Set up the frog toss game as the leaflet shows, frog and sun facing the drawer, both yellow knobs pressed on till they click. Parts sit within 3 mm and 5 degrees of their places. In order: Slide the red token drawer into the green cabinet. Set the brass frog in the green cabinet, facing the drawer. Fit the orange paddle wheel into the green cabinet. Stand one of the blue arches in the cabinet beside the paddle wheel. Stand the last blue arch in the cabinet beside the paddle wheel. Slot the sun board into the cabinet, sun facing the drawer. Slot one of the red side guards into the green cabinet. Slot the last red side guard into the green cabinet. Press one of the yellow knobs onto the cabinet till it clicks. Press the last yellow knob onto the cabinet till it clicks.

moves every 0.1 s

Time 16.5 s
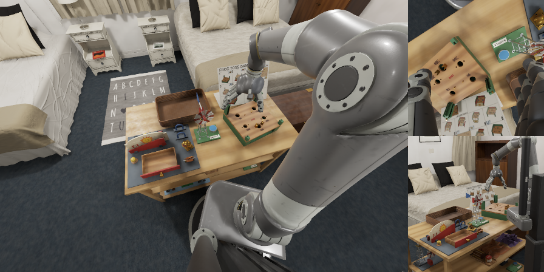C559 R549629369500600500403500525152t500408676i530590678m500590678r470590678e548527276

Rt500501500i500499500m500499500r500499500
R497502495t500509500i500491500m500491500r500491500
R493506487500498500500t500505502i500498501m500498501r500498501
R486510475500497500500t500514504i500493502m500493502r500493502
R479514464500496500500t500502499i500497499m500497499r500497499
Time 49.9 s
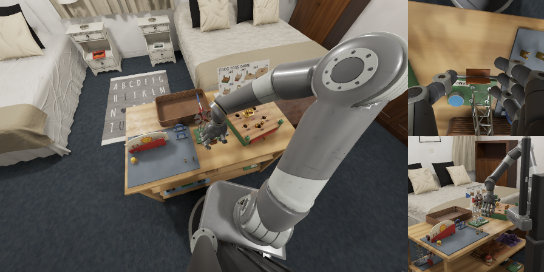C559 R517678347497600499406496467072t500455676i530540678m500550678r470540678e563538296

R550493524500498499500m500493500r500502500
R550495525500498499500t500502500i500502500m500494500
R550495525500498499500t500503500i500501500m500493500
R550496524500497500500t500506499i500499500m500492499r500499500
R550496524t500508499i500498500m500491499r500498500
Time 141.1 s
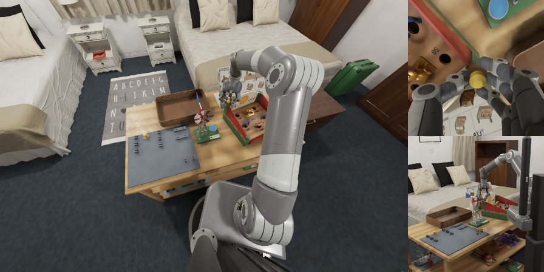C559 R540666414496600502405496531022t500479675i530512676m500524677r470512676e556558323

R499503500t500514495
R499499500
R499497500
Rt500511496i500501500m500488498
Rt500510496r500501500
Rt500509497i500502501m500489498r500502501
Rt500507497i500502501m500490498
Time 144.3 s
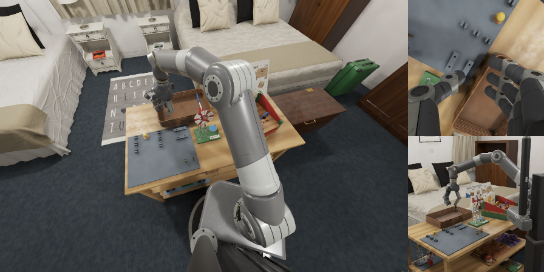C559 R440654383484598493431495573038t500468676i530529678m500529678r470529678e514557316

R453538490499506502500
R454537489499506502500
R453538489499505502500
R453538490499505502500
R454539490499505502500
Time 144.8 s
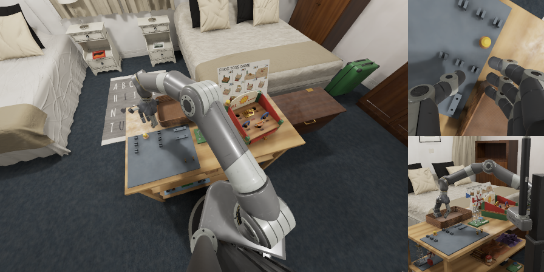C559 R414675377481598491440496580038t500468676i530529678m500529678r470529678e498574319

R457537490499504502500
R462535491499504501500
R472529494499503501500
R483522497500502501500
R492513500
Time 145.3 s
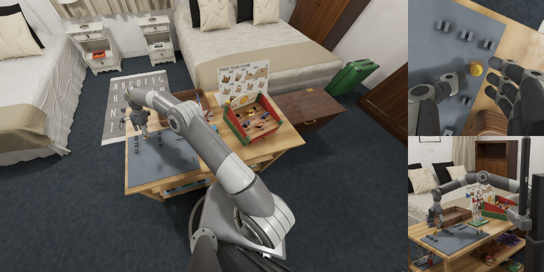C559 R398691373480598490444497583038t500468676i530529678m500529678r470529678e484593319

hold
hold
R500500500500500501500
R500500500
hold
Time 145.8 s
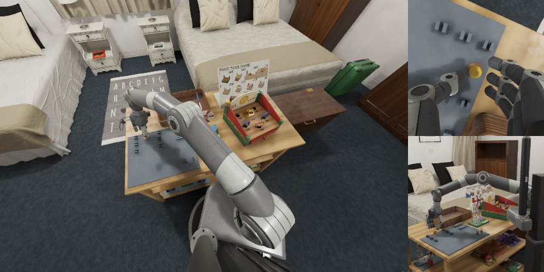C559 R397691373479597490444496583038t500468676i530529678m500529678r470529678e484594319

R501503501
R501510500
R501517500
R501520499
R500519500
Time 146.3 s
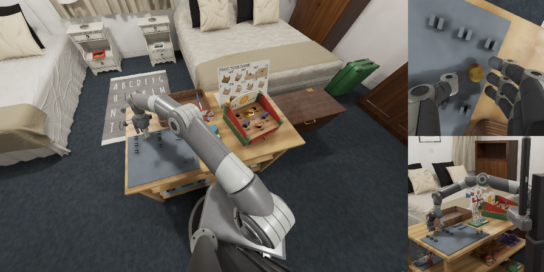C559 R397699373479597490444497583038t500468676i530529678m500529678r470529678e483597320

R500516500
R500510500
hold
hold
Rt500504500i500495500m500496500r500495500
Rt500508500i500493500m500493500r500493500
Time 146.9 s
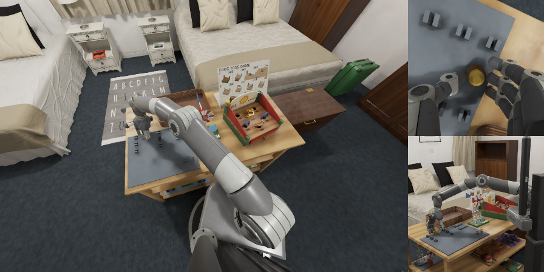C559 R397702373479597490444496583037t500469676i530529678m500529678r470528678e483600320

Rt500504500i500498500m500499500r500498500
Rt500502500i500497500m500498500r500497500
Rt500504500i500495500m500496500r500495500
Ri500495500m500496500r500495500
Rt500504500i500495500m500496500r500495500
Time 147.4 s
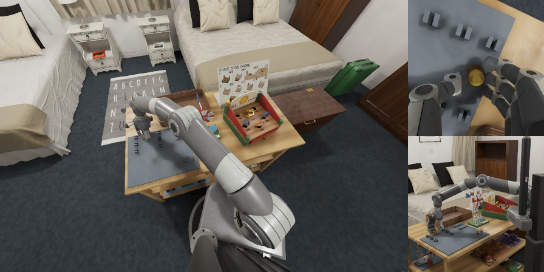C559 R397702373479597490444496583025t500475676i530521678m500524678r470521678e483600320

Rt500502499i500499499m500499499r500500499
Rt500507498i500497499m500496499r500498499
Rt500512495i500495498m500493498r500496498
Rt500512495
Rt500512496i500495499m500489497r500495499
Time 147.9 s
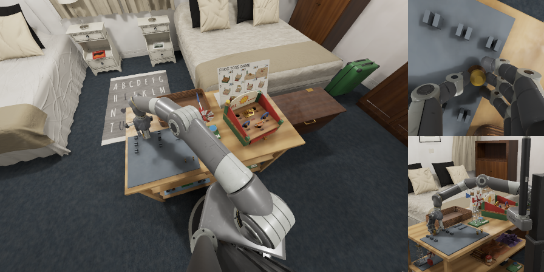C559 R397702373479597490444496583023t500479674i530516676m500525678r470517676e483600321

Rt500510497i500497499
Rm500487496
Rm500486496r500498500
R501498500i500499500
R502490501
